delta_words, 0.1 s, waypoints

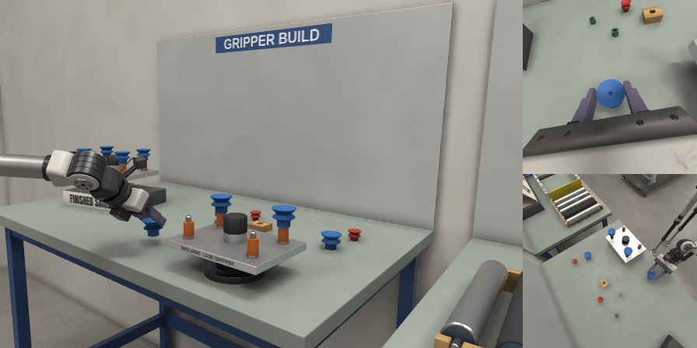R -263 271 975, 40 63 67, 86 0 -51, 48. Base. Camera 335, 0 16 99, 100 -2 0

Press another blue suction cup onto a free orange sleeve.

R up 16 tipaway 0 close 10 B500500500
